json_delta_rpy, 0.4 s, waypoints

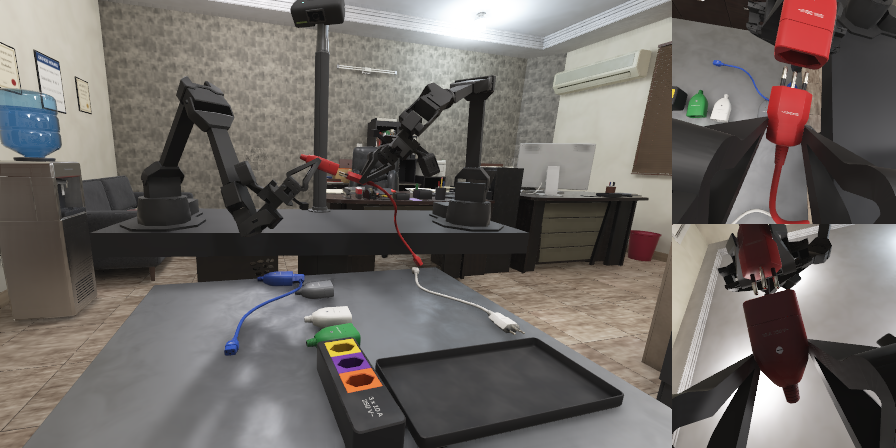R 313 -52 295, -1 68 73, -100 0 -1, 42. L 314 60 260, -3 -64 -77, -100 6 -1, 31. Camera 994 -90 296, -97 13 -20, 12 99 3

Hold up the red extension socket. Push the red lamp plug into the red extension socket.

{"right": {"position": {"x": -0.2, "y": 0.2, "z": -0.2}, "rotation": {"roll": 0.0, "pitch": 0.1, "yaw": 0.1}, "grip": 0.49}, "left": {"position": {"x": -0.9, "y": -2.0, "z": -0.2}, "rotation": {"roll": -0.1, "pitch": 0.1, "yaw": 0.0}, "grip": 0.32}}
